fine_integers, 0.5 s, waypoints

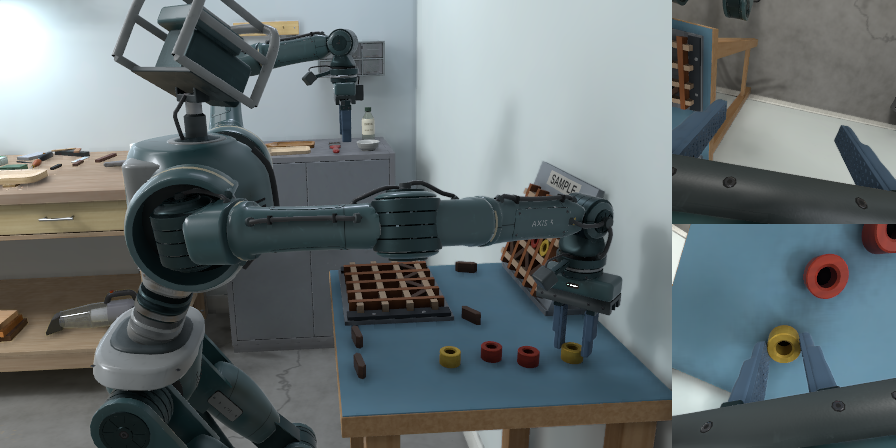R 624 -216 27, 0 0 -100, -71 71 0, 31. L 307 394 281, 0 0 -100, 0 100 0, 110. Base. Camera 235 -1035 491, 3 96 -29, 100 -4 -3
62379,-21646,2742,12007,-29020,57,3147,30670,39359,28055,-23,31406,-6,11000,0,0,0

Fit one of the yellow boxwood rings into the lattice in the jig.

61419,-20608,6742,11933,-28963,13,0,30672,39361,28045,-19,31409,-5,11000,-4,-17,0
